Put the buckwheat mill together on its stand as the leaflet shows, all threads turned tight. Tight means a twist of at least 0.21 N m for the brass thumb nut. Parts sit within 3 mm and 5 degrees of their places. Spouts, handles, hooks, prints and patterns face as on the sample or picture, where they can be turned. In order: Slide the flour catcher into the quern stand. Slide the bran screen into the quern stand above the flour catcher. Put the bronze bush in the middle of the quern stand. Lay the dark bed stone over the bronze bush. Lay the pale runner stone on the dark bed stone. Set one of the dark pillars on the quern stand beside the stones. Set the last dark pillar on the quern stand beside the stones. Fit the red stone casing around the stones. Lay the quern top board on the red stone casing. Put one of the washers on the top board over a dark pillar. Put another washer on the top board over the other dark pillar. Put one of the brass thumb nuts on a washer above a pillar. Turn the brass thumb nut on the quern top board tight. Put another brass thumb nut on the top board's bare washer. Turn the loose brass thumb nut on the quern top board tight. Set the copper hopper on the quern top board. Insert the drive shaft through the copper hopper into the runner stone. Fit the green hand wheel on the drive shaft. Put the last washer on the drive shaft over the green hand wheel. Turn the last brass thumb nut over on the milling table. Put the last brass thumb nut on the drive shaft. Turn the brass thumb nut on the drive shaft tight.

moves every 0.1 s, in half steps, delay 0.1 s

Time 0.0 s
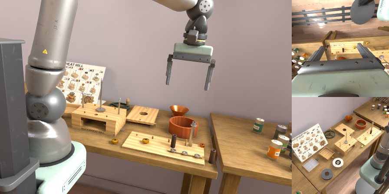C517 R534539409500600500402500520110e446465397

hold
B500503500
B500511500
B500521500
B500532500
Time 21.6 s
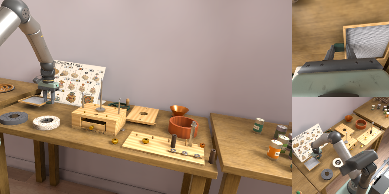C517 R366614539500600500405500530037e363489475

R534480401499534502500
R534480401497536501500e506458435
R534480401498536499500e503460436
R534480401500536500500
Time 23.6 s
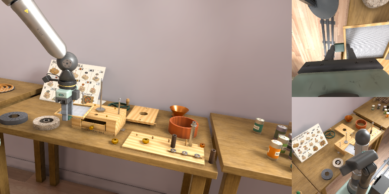C517 R430595446499600500512500599037e373470430

R534562472500514500500
R513562487500506500500
R502548497
R500532500
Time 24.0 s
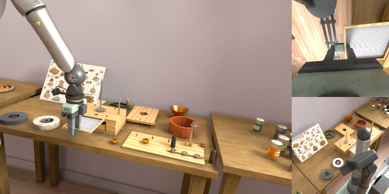C517 R436608440499600500522500598037e385476434

R499514502
R499504502
hold
hold
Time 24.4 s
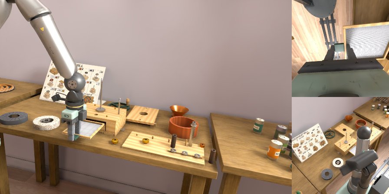C517 R436611440499600500521500598037e387477434

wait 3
R500498507
R501498513501500498500
R502500515
R502500515
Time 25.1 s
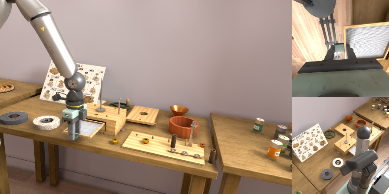C517 R436611442500600501521500598037e386477435

R504500517
R504500519
R509500531
R511500547
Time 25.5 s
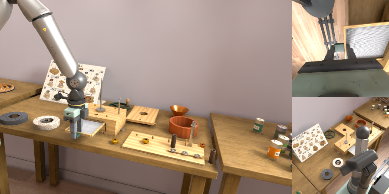C517 R437611446500600501521499598037e387478438

R511500557
R514500563
R514500568
R513500565
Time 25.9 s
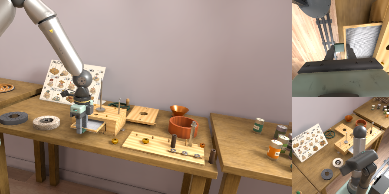C517 R440611459500600500521500598037e387481445

R512500555e505512522
R510500544e507512516
R506498532e501508513
R503500521e501506510
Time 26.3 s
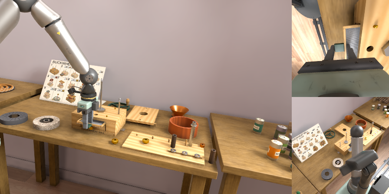C517 R443611471500600500521500598037e388483449

R502500511e502502504
Re502500501
hold
hold
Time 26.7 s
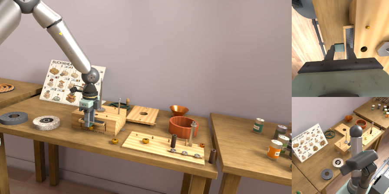C517 R443611473500600501521499598037e388484450

R500500500500500500510
R500500500500500500505
hold
hold
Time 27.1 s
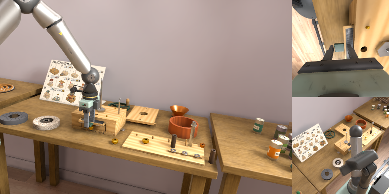C517 R443611473500600501521500598042e388484450

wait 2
R499482497
R500468493
R495474478
R492488464
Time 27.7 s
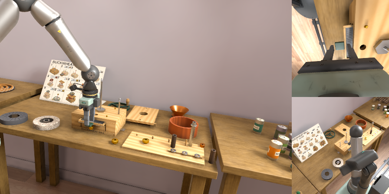C517 R443607472500600501521499598042e386481448

R490498451
R489506446
R490520456
R495528478
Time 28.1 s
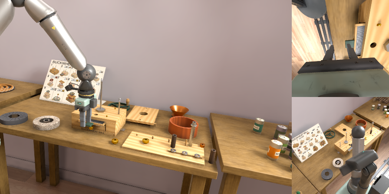C517 R440607461500600501521499598042e386479443

R501522506
R504512524
R506504532
R506502532
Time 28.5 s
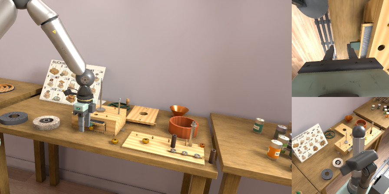C517 R441611463500600501521499598042e388481446

R506500525
R505500518
hold
hold
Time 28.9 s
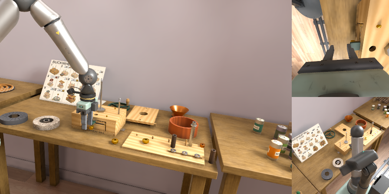C517 R442611467500600500521500598042e388482448

R499498494
R497494486
R496494483
R498494489
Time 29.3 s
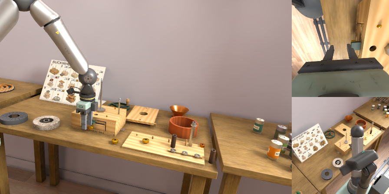C517 R441610465500600501521499598042e387481446

hold
hold
hold
B500499500
B500493500
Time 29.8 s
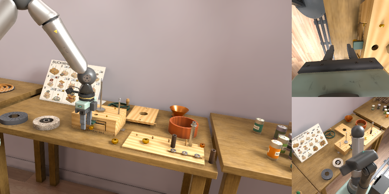C517 R441610465500600501521499598042e387481446

B500482500
B500470500
B500459500
B499450500
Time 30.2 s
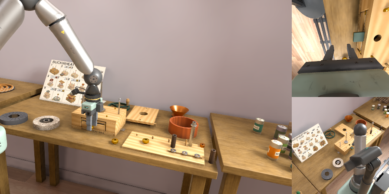C517 R453610462500600501521499598042e399481444

B499443501
B500439501
B500438500
B499439500
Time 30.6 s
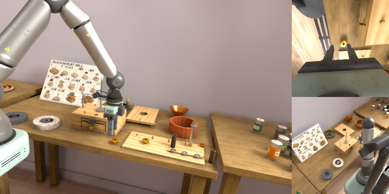C517 R479610457500600501521499598042e425481438

B499443500
B500449500
B499457500
B499467501
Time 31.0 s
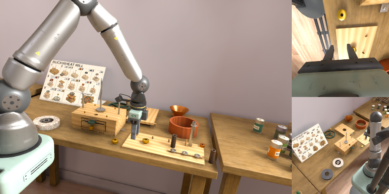C517 R502610452500600501521500598042e448481433

B500480501
B500492500
hold
hold
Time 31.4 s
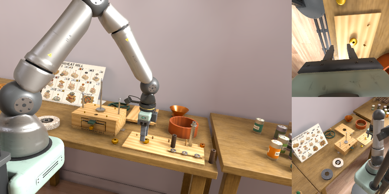C517 R507610451500600501521499598042e453481432

hold
hold
hold
R519486503499486494500
R542470508499470487491
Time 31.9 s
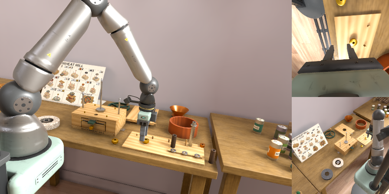C517 R507610451500600500520500598042e452481432

R564456512499454483500
R579444514501442477500
R588438518504436474500
R589438521506434475500
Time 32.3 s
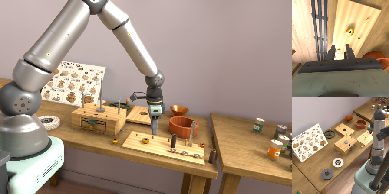C517 R522599454515599504482499598033e452479427

R590440522510434476500
R591444524514434478500
R594454526516434479500
R596466528519434481500
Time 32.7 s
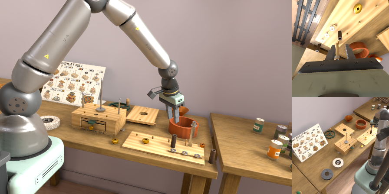C517 R543586459525594522436499577033e461481415

R596476528522434483500
R598486529524434484500
R597502530525434490500
R590522526526438493500
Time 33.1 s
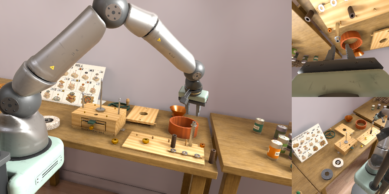C517 R564581465518586548407500536033e481498401

R569556518522452495500
R545584512514468497500
R522596509507484500500
R507598507
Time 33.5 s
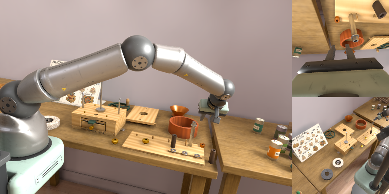C517 R578595468503578562400500504033e497523399

R499586502
R497568501
R500548500
R500532500
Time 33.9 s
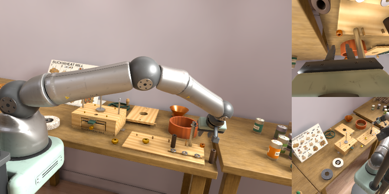C517 R578612469502577563400500503033e500532399

R500516500
hold
hold
hold
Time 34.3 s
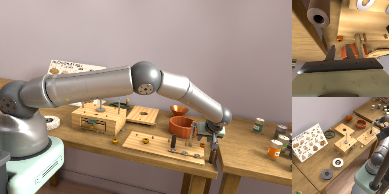C517 R578615469502578563400500504033e500533399

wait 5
R497500501
hold
hold
hold
R500500500500496500500
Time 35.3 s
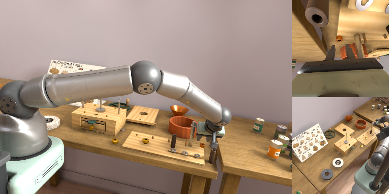C517 R577615469502578563400500504033e500533399

R500500500500494500500
R502500501500496500500
hold
hold
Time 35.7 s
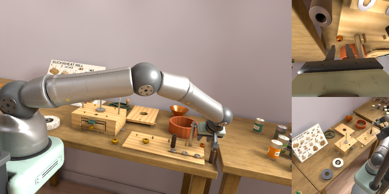C517 R578615469500578563400500501033e501534400

hold
hold
R499500502
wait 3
R501504498500506500500
R501510498500512500500
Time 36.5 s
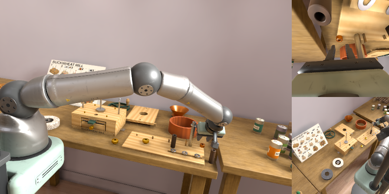C517 R578615469501578563400500501033e500534399

R501518498500510500500
R500524500500506500500
R500526500
R501520498
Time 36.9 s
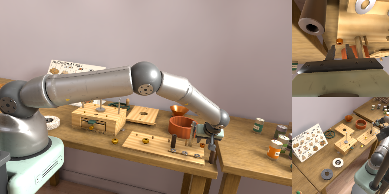C517 R578619469505578563400500508033e501534399

R500512500
R500504500
hold
R500500500500500500467
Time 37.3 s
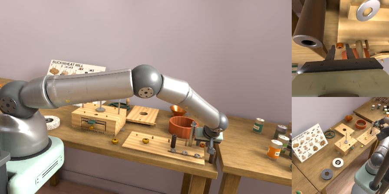C517 R578621469505578563400500508033e501536399

hold
hold
hold
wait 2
R500480500
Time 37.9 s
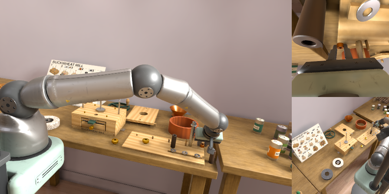C517 R578621469505578563400500508022e501535399

R500456500500498500500
R498430499500494500500
R500414500500490500500
R500402500500490500500
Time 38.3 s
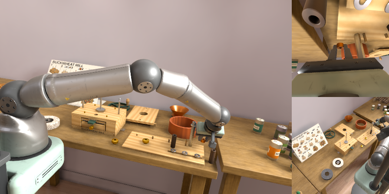C517 R578610469503578563400500505022e499528399

R494398501500490500500
R483398504500488500500
R472404506500486500500
R449418513500486500500
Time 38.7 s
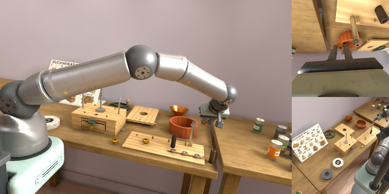C517 R575588469498578563400500496022e495518400

R429434519500486500500
R414454524500486500500
R405470527501488503500
R400478527501488503500
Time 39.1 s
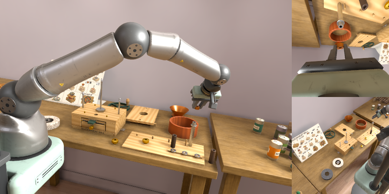C517 R559575474491578562401500486022e485502397

R400480527500488500500
R400480527500488500500
R401478525500488500500e456454491
R401480525500488500500
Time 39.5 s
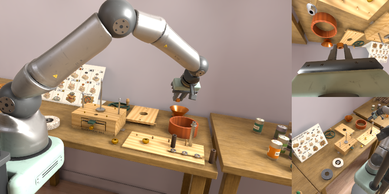C517 R536570480486578562403500478022e474490395

R400480527499488502500
R402480528499488502500
R403480526500488500500
R401478525502488501500
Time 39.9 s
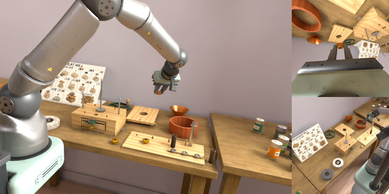C517 R514566486481578560405500469022e464481396

R400478527502490501500
R402480528500490500500
R400480527499488502500
R401480525499488502500
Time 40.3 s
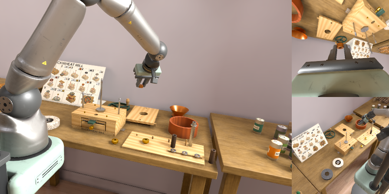C517 R492561492476578558408500461022e452474398

R403480526500488500500
R400480527500488500500
R401480525500488500500
R406482526502488501500
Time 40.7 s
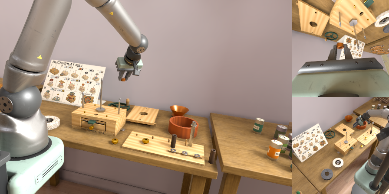C517 R470557498471578556412500453022e438468401

R411484524502490501500e456488510
R423492520499492502500
R438502515499494502500
R462512511502494501500
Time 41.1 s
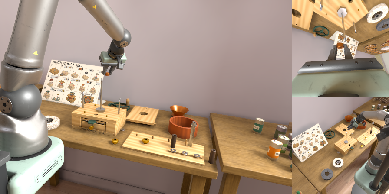C517 R452554503467578553415500447022e430466403

R483518504
R497512501
hold
hold
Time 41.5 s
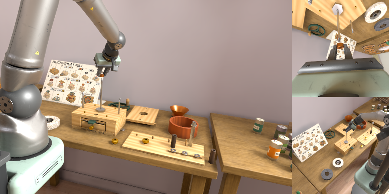C517 R448557504465577553416500445022e432467404

hold
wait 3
R502504501
R503508502
R503512502
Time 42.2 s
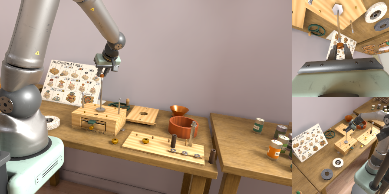C517 R449558504465577553416500445022e433467404

R500514500
R498518499
R500524500
R500540500
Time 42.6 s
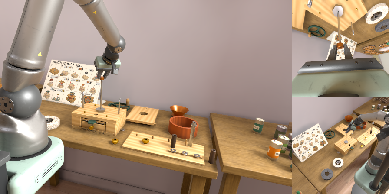C517 R449562504465577553416500445022e438468404

R500554500
R500564500
R500570500
R500570500498502499500
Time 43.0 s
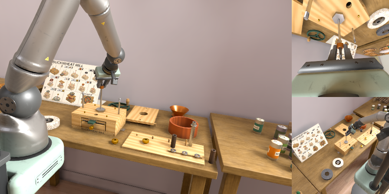C517 R448576505465577553416500445022e450474406

R503570499
R501570498
R500570500
R500560500
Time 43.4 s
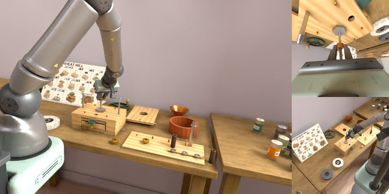C517 R449592505466577553416500446022e464482410

R500546500
R501532498
R501520498
R498510499
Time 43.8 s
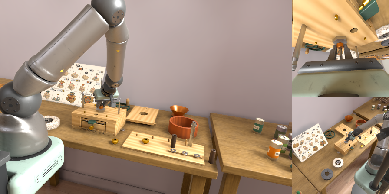C517 R449600504466578553416500446022e470488412

hold
hold
hold
R500500500500500500510
R500500500500500500509
